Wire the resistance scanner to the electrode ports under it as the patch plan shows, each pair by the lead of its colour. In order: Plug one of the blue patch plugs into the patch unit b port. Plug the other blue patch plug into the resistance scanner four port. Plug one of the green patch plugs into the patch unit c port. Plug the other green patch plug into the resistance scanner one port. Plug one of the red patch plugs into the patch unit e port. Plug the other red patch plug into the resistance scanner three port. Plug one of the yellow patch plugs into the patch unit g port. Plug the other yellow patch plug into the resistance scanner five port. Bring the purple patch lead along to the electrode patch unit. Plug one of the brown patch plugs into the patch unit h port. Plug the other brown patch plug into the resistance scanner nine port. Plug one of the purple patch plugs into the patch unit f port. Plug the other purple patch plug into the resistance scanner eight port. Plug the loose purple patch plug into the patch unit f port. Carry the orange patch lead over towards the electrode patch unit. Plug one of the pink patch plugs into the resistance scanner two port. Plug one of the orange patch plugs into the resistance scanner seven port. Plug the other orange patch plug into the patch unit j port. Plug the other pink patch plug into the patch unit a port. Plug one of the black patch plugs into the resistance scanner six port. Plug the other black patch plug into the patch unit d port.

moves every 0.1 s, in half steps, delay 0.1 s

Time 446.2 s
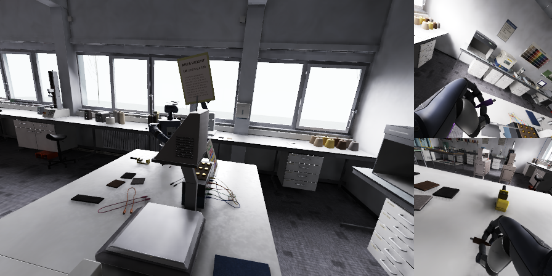C514 R401677657490588454402500522001t518534606i518557608m506543568r490540560l479539555e371614721 L504516799502538407401490494001t517465606i518443608m506455562r490457556l478458551e503569863

Rm500500497r500501498l500501498
hold
hold
Rm500501499r499502499l500501499
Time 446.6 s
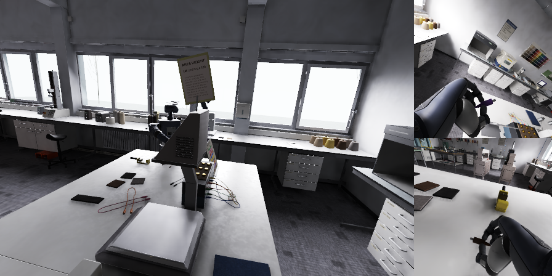C514 R401677657490588454402500522001t518534606i518557608m506544565r491540558l479540553e371614721 L505516798502538408401490494001t517465606i518443608m506455562r490457556l478458551e503569863

hold
hold
hold
hold
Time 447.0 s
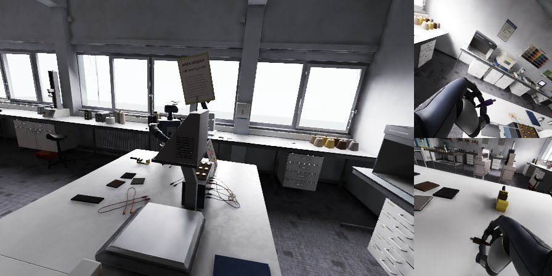C514 R401677657490588454402500522002t518534606i518557608m506544564r490542557l478541552e371614721 L505516799502538408401490494001t517465606i518443608m506455562r490457556l478458551e503569863

hold
hold
hold
hold
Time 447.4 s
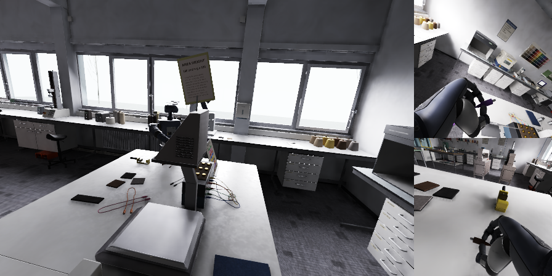C514 R401677657490588454402500522002t518534606i518557608m506544564r490542557l478541552e371614721 L504516799502538408401490494001t517465606i518443608m506455562r490457556l478458551e503569863

hold
hold
R491478509498494499500
R482450520497484498500
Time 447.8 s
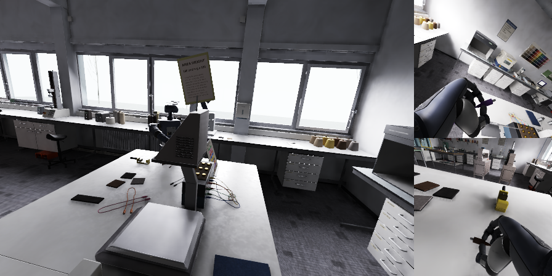C514 R401677657490588454402500522002t518534606i518557608m506544564r490542557l478541552e371614721 L504516799502538408401490494001t517465606i518443608m506455562r490457556l478458551e503569863

R472424530494476499500t500504498i501495497l500501500e420400478
R465412538494472499500t500505497i501494496r500501499e416392490
R459402544494470499500t500506497i501493496m500501499l500501499
R461396545494468499500t501507497i502492496
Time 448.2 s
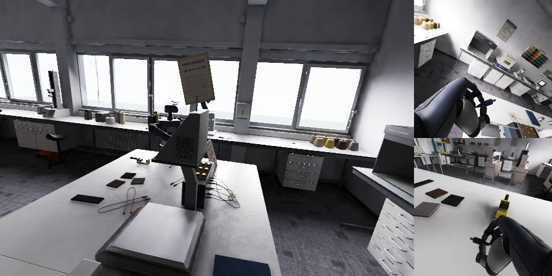C514 R396662663498586449400502506002t517534606i518557608m506544564r490542557l478542552e355596716 L504516798502538408401490494001t517465606i518443608m506455562r490457556l478458551e503569863

R461394545494468499500t501508496
R460396542493468501500i502491495
R459396544493468501500
R459394544493468501500
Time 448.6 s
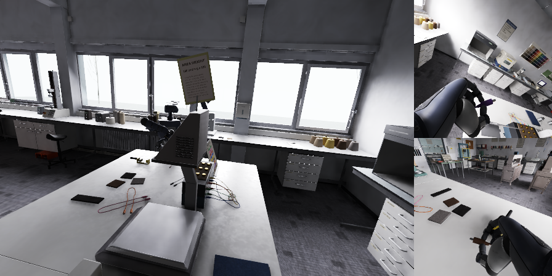C514 R388639672512583445402502481002t517534606i520556608m506545563r490543556l478542551e333579719 L504516798502538408401490494001t517465606i518443608m506455562r490457556l478458551e503569863

R459394544494468499500
R457398545493468496500
R454402550491470492500e395482549
R449408554490470490500e393498552
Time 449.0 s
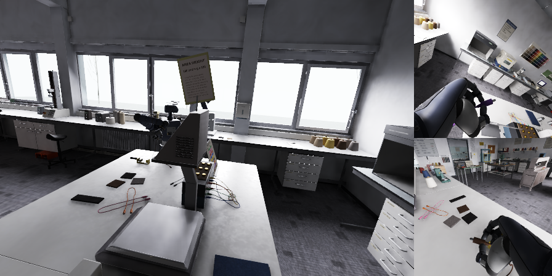C514 R380616682527579446410502457002t517534606i520556608m506545563r490543556l478542551e312571728 L505516799502538407401490494001t517465606i518443608m506455562r490457556l478458551e503569863

R446412559490472485500e391518551
R443414560491474483500e396540547
R444414558489474482500e409552543
R446412555489474482500
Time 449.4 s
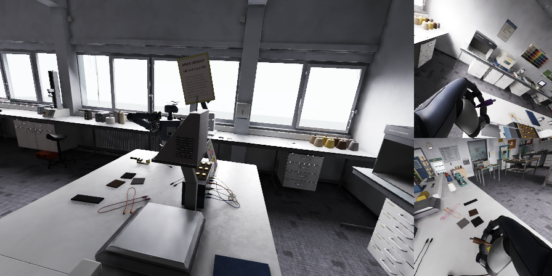C514 R369596695547571447421506439002t517534606i520556608m506545563r490543556l478542551e288574739 L504516799502538407401490494001t517465606i518443608m506455562r490457556l478458551e503569864

R455404548491476483500
R464398540490478485500e470530517
R472394530490480485500i500492496e488514509
R478396522491484488500e495500504
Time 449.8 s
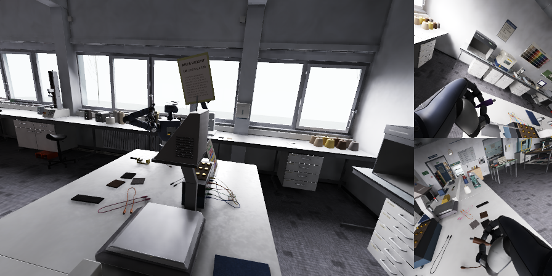C514 R359575706564560452435510425002t517534606i520556608m506545563r490543556l478542551e276584746 L504516799502538407401490494001t517465606i518443608m506455562r490457556l478458551e503569864

R487408516489490487500e506492497
R493424508488496484500t501504498i501495498e505490498
R496438503488500484500i501496498
R499446502490500485500t501503499
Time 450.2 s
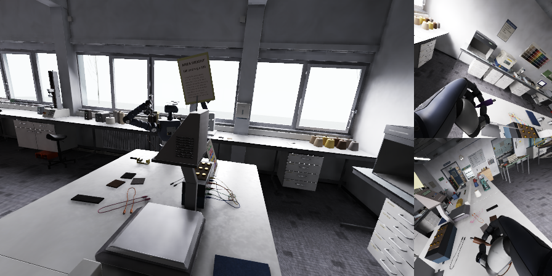C514 R356555710574549454443510419002t517534606i518557608m506545563r490543556l478542551e276583746 L504516799502538408401490494001t517465606i518443608m506455562r490457556l478458551e503569863

R499454502492502489500
R500460500493502492500
R500466500
R500470500497500496500
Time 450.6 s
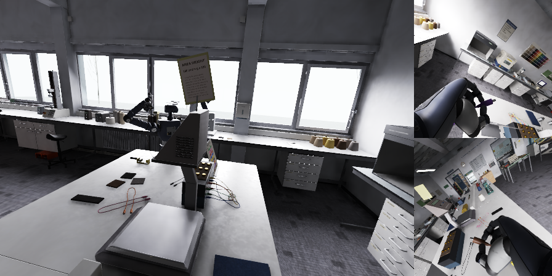C514 R356544710577540450443510419002t518534606i519557608m506545563r490543556l478542551e277580746 L504516799502538408401490494001t517465606i518443608m506455562r490457556l478458551e503569863

R500474500
R500476500
R499476502
R499474502
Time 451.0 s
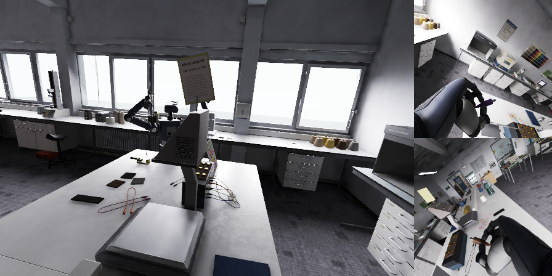C514 R356538710578538450443510418002t518534606i519557608m506545563r490543556l478542551e279576746 L504516799502538408401490494001t517465606i518443608m506455562r490457556l478458551e503569863

R500470500
R500466500
R500462500
R500458500e516470509
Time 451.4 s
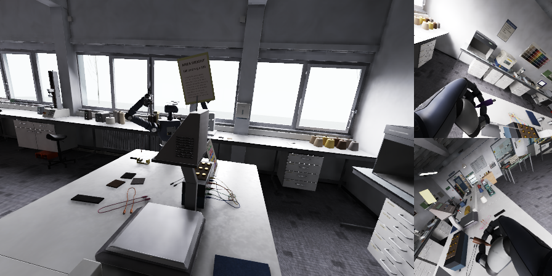C514 R356531710578538450443510418002t518534606i519557608m506545563r490543556l478542551e282572746 L504516799502538408401490494001t517465606i518443608m506455562r490457556l478458551e503569863

R500452500e516466512
R499448502
R502456501
R502468501
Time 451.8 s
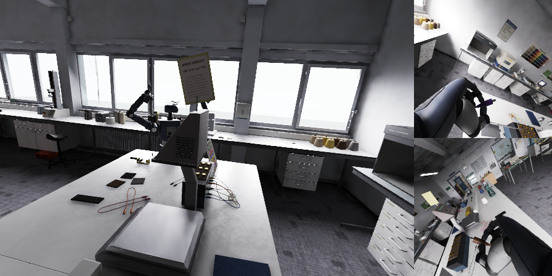C514 R356521710578538450443510418002t518534606i519557608m506545563r490543556l478542551e286565748 L504516799502538407401490494001t517465606i518443608m506455562r490457556l478458551e503569864

R500482500
hold
hold
hold
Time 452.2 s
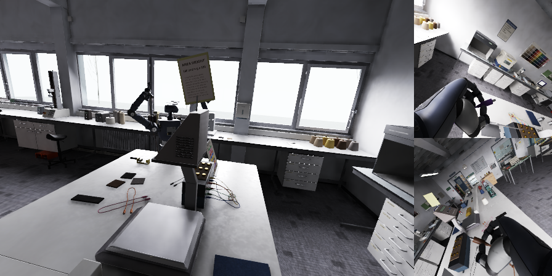C514 R356517710578538450443510418002t518534606i519557608m506545563r490543556l478542551e288563749 L505516799502538408401490494001t517465606i518443608m506455562r490457556l478458551e503569864

hold
hold
hold
hold
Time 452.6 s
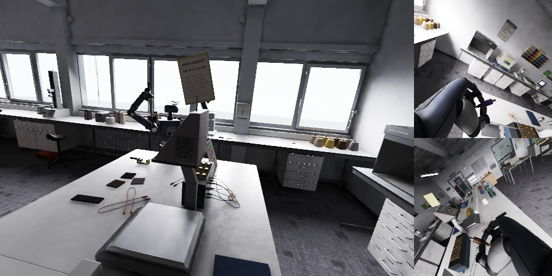C514 R356517710578538450443510418002t518534606i519557608m506545563r490543556l478542551e288563749 L504516799502538408401490494001t517465606i518443608m506455562r490457556l478458551e503569863

hold
hold
hold
hold
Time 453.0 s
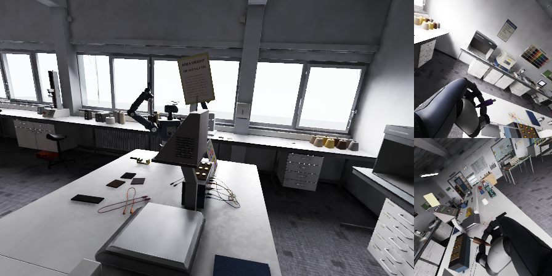C514 R356517710578538450443510418002t518534606i519557608m506545563r490543556l478542551e288563749 L504516799502538408401490494001t517465606i518443608m506455562r490457556l478458551e503569863

hold
hold
hold
B500500502
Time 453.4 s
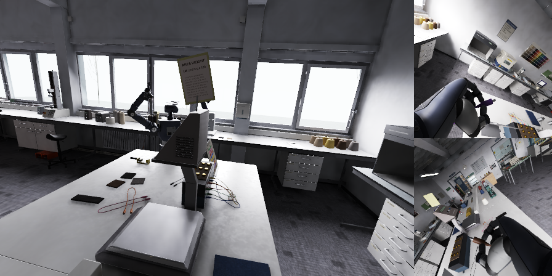C514 R356517710578538450443510418002t518534606i519557608m506545563r490543556l478542551e288563749 L504516799502538408401490494001t517465606i518443608m506455562r490457556l478458551e503569863

B500500505
B499500511
B499500517
B499500523
